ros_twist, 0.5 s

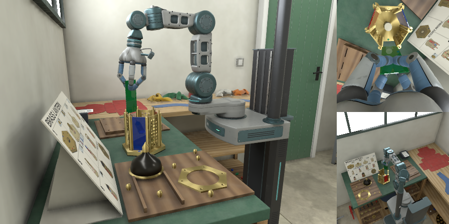R 551 18 263, 13 1 -99, 98 -17 13, 3, tips 0 -11 156, 11 0 156, 0 11 156, -11 0 156. Base. Camera 693 1013 394, -28 -93 -24, -96 30 -1

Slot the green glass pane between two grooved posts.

twist: {linear: {x: 0.001, y: 0.000, z: -0.083}, angular: {x: 0.00, y: 0.00, z: 0.00}}
gripper: {position: 0.000}
thumb: {thumb_x: 0.000, thumb_y: 0.000, thumb_z: 0.000}
index: {index_x: 0.000, index_y: 0.000, index_z: 0.000}
middle: {middle_x: 0.000, middle_y: 0.000, middle_z: 0.000}
ring: {ring_x: 0.000, ring_y: 0.000, ring_z: 0.000}
cmd_vel: {linear: {x: 0.000, y: 0.000}, angular: {z: 0.000}}
